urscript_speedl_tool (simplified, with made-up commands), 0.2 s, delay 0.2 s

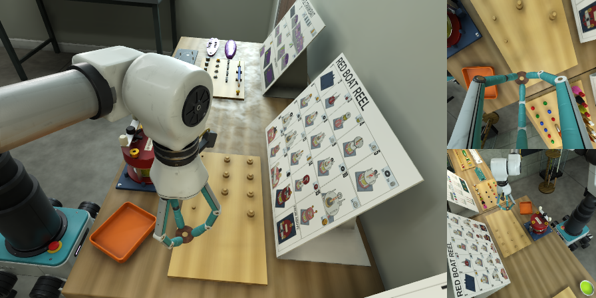R -45 458 265, 1 100 0, 49 -1 -87, 22, tips 0 -16 199, 16 9 200, -14 11 199. Base. Camera 530, 4 68 73, 100 -6 0

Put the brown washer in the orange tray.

speedl(in_tool([-0.157, -0.147, 0.038, 0.00, 0.00, 0.00]), a=5)
rq_move(244)
set_thumb([0.000, 0.000, 0.000])
set_index([0.000, 0.000, 0.000])
set_middle([0.000, 0.000, 0.000])
set_base([0.000, 0.000, 0.00])
